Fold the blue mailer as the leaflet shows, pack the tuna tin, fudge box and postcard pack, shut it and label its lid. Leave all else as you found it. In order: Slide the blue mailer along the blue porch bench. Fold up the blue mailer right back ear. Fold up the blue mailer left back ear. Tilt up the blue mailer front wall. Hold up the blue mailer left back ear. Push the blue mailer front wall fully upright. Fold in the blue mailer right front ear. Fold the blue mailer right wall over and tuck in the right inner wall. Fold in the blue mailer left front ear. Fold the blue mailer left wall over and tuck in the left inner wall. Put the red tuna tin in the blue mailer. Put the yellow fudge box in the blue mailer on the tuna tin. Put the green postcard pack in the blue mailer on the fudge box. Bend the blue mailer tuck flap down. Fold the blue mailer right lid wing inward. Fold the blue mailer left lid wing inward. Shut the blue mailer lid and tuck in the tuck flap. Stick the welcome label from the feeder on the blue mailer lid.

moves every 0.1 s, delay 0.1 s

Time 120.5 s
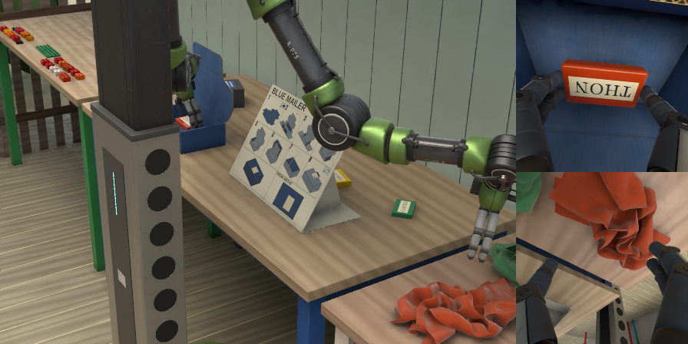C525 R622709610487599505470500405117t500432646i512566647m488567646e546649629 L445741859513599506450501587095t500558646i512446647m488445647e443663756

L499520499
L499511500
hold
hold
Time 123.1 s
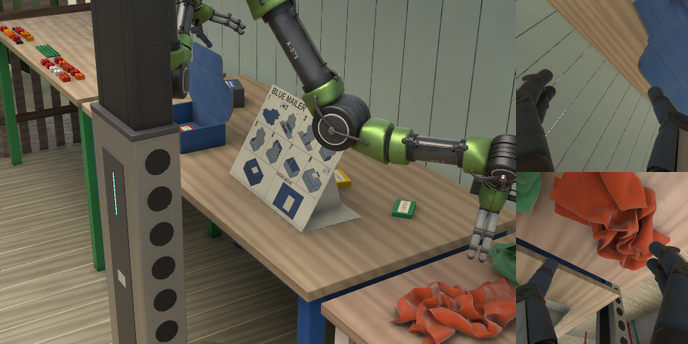C525 R622709610487599505470500405117t500432646i512566647m488567646e546649629 L483656836568565534427556539122t500570645i512431646m488431647e443664746

L584514491479465473500
L580530489477464477500
L576541486475464481500
L570551482474465485500
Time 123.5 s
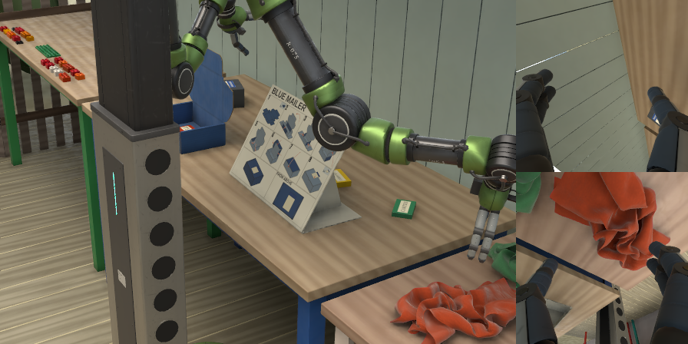C525 R622709610487599504470500405117t500432646i512566647m488567646e546649629 L511660834569554548440580496122t500570645i512431646m488431647e444664747

L565557477473466488500
L559562472472466492500
L555563467471466495500
L549564461471467498500
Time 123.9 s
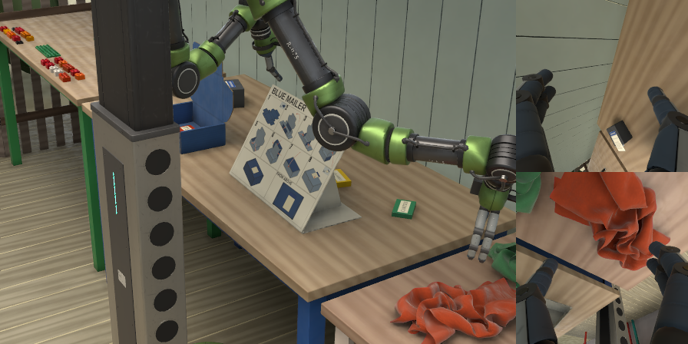C525 R622709610487599504470500405117t500432646i512566647m488567646e546649629 L532678826556561556461579453122t500570645i512431646m488431647e449663751

L545564456471467501500
L541562450470468504500
L537560445469469507500
L534556441468470510500
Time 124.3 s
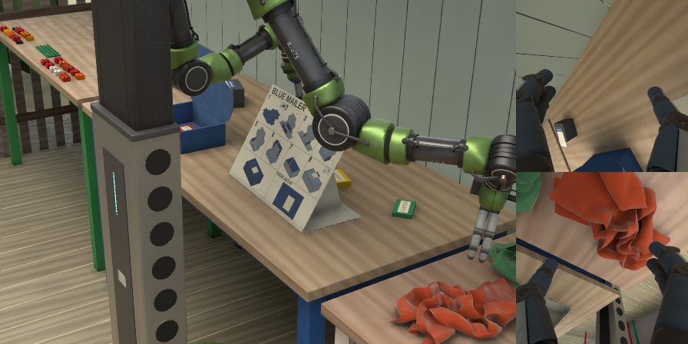C525 R622709610487599505470500405117t500432646i512566647m488567646e546649629 L548701810532581548487554417122t500570645i512431646m488431647e459662754

L532553437468470513500
L530548433468471515500
L528545431467473517500
L525544434469477518500
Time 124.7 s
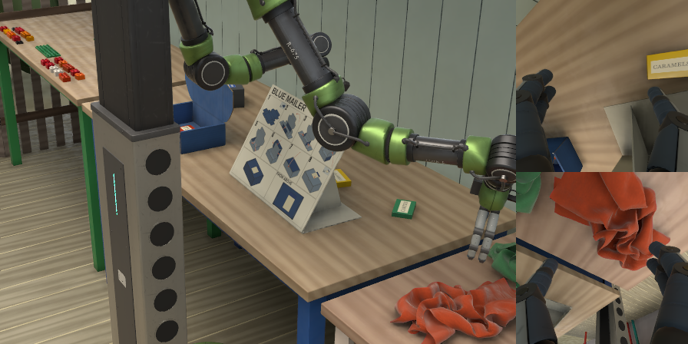C525 R622709610487599504470500405117t500432646i512566647m488567646e546649629 L556716791509596527508526404122t500570645i512431647m488431647e473658758

L522544442472481517500
L514541460481487512500
L506536478
L500524492
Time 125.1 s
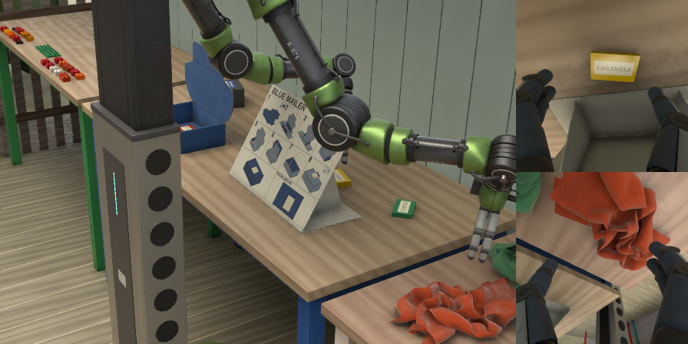C525 R622709610487599505470500405117t500432646i512566647m488567646e546649629 L563730773489599499525502403122t500570645i512431647m488431647e487651762

hold
hold
hold
hold
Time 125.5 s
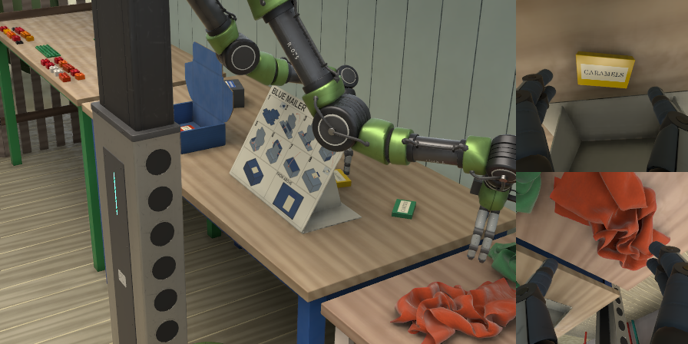C525 R622709610487599505470500405117t500432646i512566647m488567646e546649629 L563734772488599497527500404122t500570645i512431647m488431647e488650762

hold
L499509499t500494500i500505500m500504500
L499518497
L499526497t500495500i500505500m500504500
L499528498t500495500i500505500m500504500
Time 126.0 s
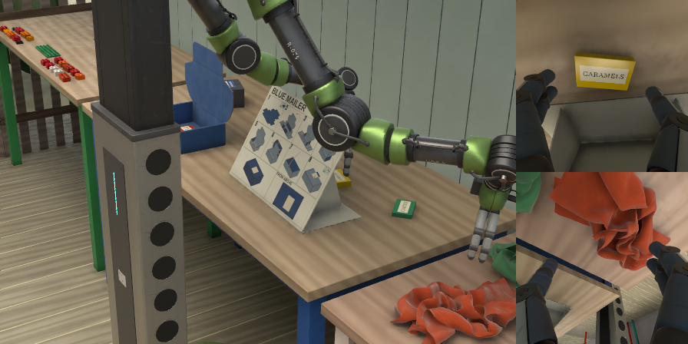C525 R622709610487599505470500405117t500432646i512566647m488567646e546649629 L563738772488599497527500404113t500565645i512435647m488435647e490649763

L499524499500500500500t500495500i500505500m500504500
L498518500t500495500i500505500m500504500
L498510500t500495500i500505500m500504500
Lt500495500i500505500m500504500
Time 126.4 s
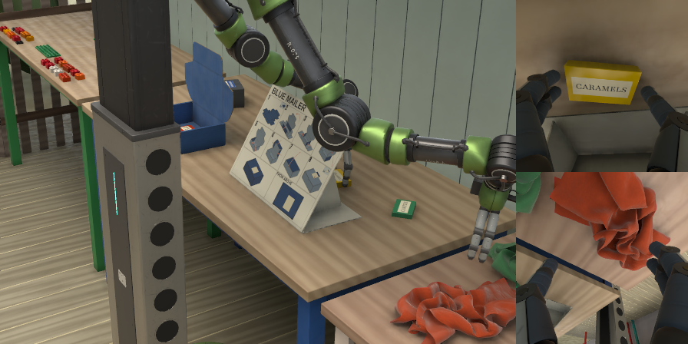C525 R622709610487599505470500405117t500432646i512566647m488567646e546649629 L563746771488599497527500404102t500559645i512441647m488440647e496644765

Lt500495500i500505500m500504500
Lt500495500i500505500m500504500
Lt500495500i500505500m500504500
Lt500495500i500505500m500504500
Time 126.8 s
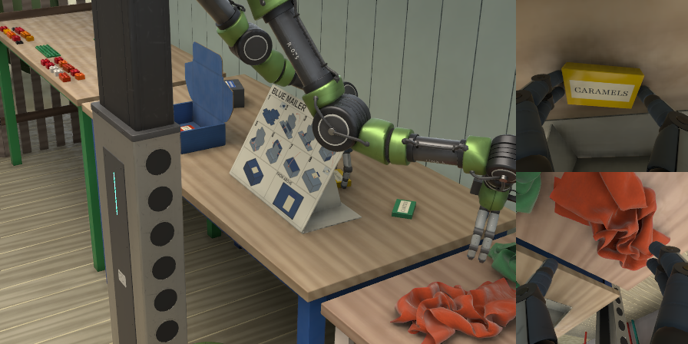C525 R622709610487599505470500405117t500432646i512566647m488567646e546649629 L563747771488599497527500404091t500553645i512447647m488444647e496644765

Lt500499500i500501500m500504500
L499499500m500504500
Lm500504500
Lt500497500i500502500m500501500
Lt500492500i500506500m500503500
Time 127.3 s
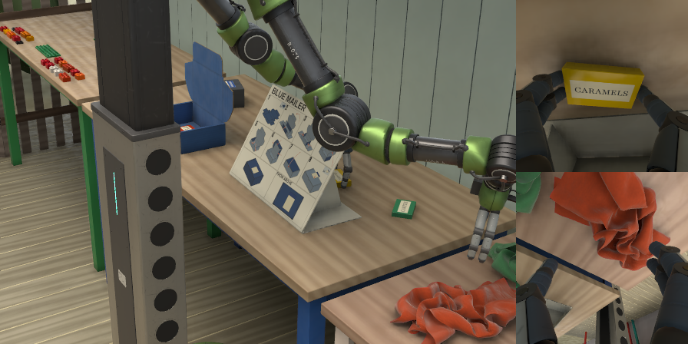C525 R622709610487599505470500405117t500432646i512566647m488567646e546649629 L563747771488599497527500404086t500551645i512448646m488448647e497644765

Lt500487500i500509500m500507500
Lt500487500i500510500m500509500
Lt500487500i500512500m500510500
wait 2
L498498500
L498497500
hold
L498498500
